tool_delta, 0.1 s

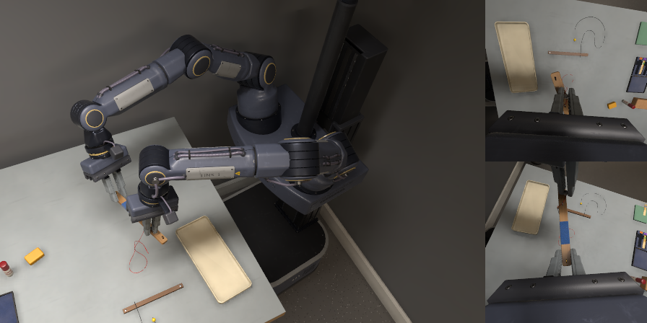R -210 1033 644, 29 86 -43, -66 -14 -73, 17. L -115 1022 544, -7 99 -15, -89 -13 -43, 9. Camera 1240, 9 80 60, 99 -11 0

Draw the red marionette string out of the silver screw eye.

R516511472487501488483 L506510467484504520499
